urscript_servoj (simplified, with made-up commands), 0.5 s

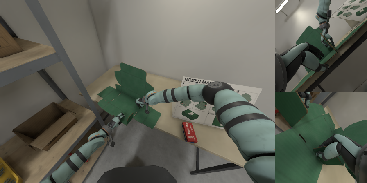R joints 84 36 -104 81 61 -27 41, 552 -47 27, 13 -10 -99, 58 81 0, 0, tips 12 33 104, 17 43 105, 4 42 105. L joints 7 28 -34 99 22 1 1, 458 83 19, 59 -44 -67, -54 40 -74, 28, tips 13 -18 105, 17 -59 105, 4 -59 105. Torso joints 263. Base. Head -3 39. Camera 132 -4 613, 71 -4 -71, -5 -100 1
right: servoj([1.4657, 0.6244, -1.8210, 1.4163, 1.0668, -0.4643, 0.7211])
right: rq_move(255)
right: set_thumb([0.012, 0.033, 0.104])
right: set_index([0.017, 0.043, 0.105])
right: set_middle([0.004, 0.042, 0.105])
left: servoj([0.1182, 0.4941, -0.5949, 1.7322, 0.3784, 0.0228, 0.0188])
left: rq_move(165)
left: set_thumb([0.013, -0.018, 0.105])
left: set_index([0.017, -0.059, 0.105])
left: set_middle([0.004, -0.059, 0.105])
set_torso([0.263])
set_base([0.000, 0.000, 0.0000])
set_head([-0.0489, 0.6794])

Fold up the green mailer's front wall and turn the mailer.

right: servoj([1.4645, 0.6187, -1.8271, 1.4056, 1.0775, -0.4558, 0.7117])
right: set_thumb([0.018, 0.056, 0.092])
right: set_index([0.016, 0.029, 0.097])
right: set_middle([0.004, 0.034, 0.101])
left: servoj([0.1613, 0.4801, -0.5299, 1.8901, 0.4939, -0.4271, 0.1609])
left: rq_move(255)
left: set_thumb([0.015, -0.045, 0.096])
left: set_index([0.017, -0.044, 0.101])
left: set_middle([0.004, -0.052, 0.102])
set_base([0.000, 0.000, -0.0003])
